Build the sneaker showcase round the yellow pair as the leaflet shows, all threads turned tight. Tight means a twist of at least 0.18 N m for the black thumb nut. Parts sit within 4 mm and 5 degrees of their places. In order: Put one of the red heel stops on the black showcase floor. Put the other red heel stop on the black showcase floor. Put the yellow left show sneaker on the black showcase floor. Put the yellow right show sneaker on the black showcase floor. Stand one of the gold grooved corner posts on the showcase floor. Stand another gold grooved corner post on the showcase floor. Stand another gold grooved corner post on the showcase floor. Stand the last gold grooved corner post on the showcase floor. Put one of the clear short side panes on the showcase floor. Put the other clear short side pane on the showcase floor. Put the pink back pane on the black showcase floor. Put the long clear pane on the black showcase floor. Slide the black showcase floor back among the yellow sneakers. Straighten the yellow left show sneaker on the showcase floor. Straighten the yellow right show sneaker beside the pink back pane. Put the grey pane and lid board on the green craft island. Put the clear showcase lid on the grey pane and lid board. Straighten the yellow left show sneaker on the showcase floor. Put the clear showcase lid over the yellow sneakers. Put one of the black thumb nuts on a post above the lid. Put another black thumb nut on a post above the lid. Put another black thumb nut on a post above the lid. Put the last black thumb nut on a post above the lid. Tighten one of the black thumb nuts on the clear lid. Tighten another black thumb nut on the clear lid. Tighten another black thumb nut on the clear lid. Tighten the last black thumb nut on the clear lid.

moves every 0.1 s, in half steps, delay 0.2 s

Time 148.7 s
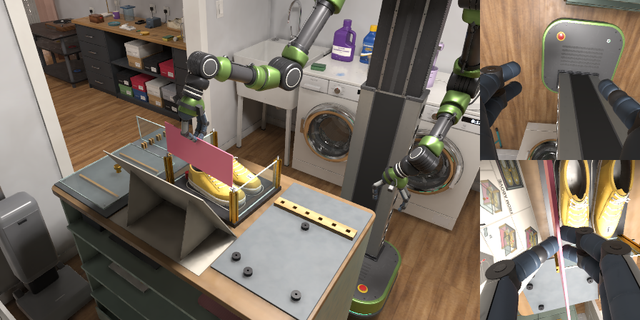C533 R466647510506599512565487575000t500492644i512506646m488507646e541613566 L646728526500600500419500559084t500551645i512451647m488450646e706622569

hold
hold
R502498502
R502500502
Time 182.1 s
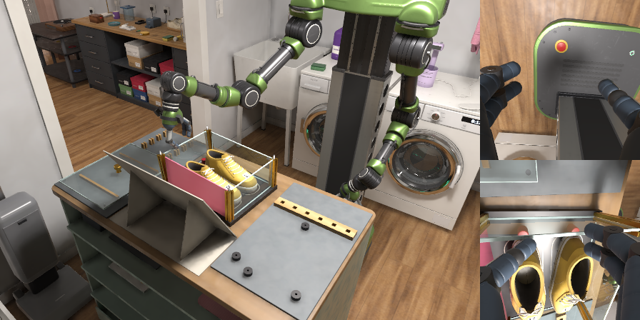C533 R444678561518595526547469582052t500465645i512534647m488534647e506652609 L627788581500600500419500558084t500551645i512451647m488450646e687683624

Rt500496501
Rt500496501
hold
B502495500
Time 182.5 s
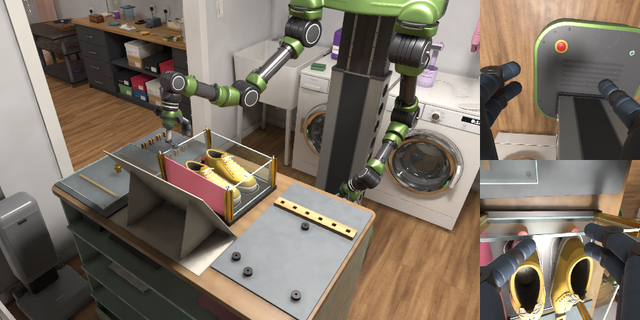C533 R443678562518595526547469582052t500465645i512534647m488534647e506652610 L627788582500600500419500558084t500551645i512451647m488450646e687683625

B503486500
B505476500
B507466500
Rt500497500 B510457499
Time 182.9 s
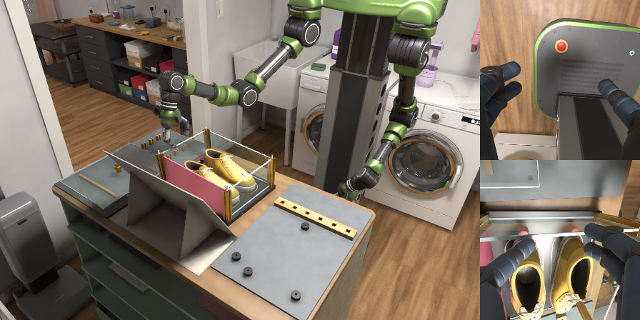C533 R441678562517595526547469582053t500464646i512534647m488534647e503652611 L623788583500600501419500558084t500551645i512451647m488450646e685683625

B511450499
Rt500498500 B512444499
B513440500
B514437500
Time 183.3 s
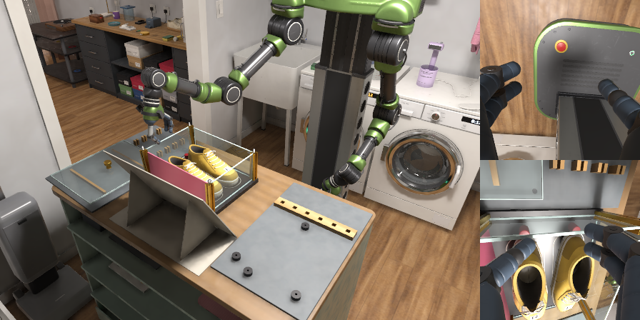C533 R422678571518595525547469583052t500465646i512534647m488534647e486652618 L605788591500600500419500559084t500551645i512451647m488450646e668683632

B514436500
B514436500
B513438500
B512442500
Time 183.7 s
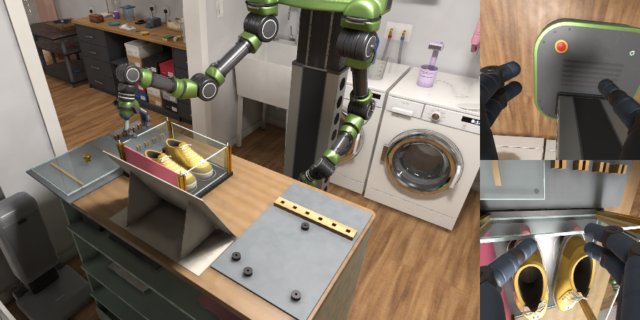C533 R396678582518595525547469583051t500466645i512534647m488534647e461652629 L579788602500600500419500558084t500551645i512451647m488450646e642683644

Rt500495500 B511448500
B510456500
Rt500494500 B508464500
B506473500
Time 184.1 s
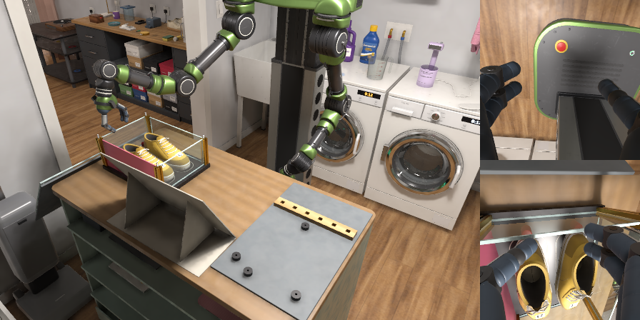C533 R372678593518595525547469583050t500466645i512534647m488534647e437652640 L555788613501600500419500558084t500551645i512451647m488450646e618683654

Rt500493501 B504482500
hold
Rt500493501
hold
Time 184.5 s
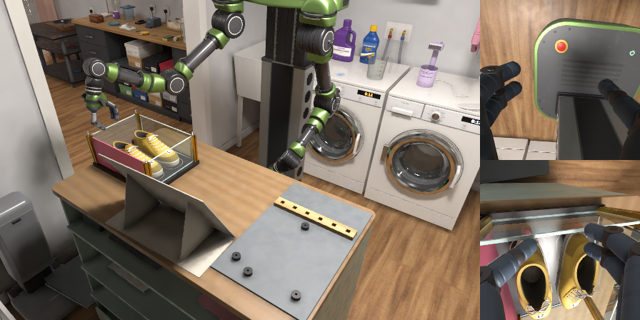C533 R362678597518595525548469582051t500466645i512534647m488534647e425652645 L545788617501600500419500559084t500551645i512451647m488450646e607683659

Rt500493501
hold
hold
hold
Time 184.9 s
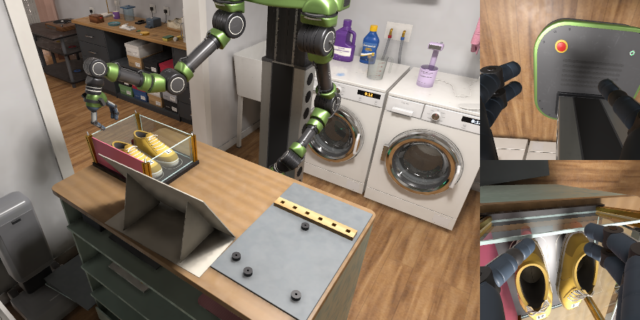C533 R362678598517595526549469582053t500464646i512534647m488534647e425652645 L546788616500600500419500559084t500551645i512451647m488450646e606683659

Rt500495501
hold
Rt500496500
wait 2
R504504491498498502500t500496500
R513510474496496501500
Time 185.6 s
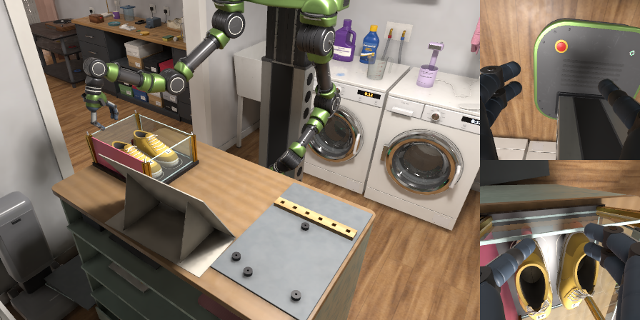C533 R362678597517595526549469582053t500464646i512534647m488534647e425652645 L546788617500600500419500559084t500551645i512451647m488450646e606683660

R528524442493494505500t500497501
R542534413490490508500t500501500
R557542387486486509500t500504500
R565548370484484509500
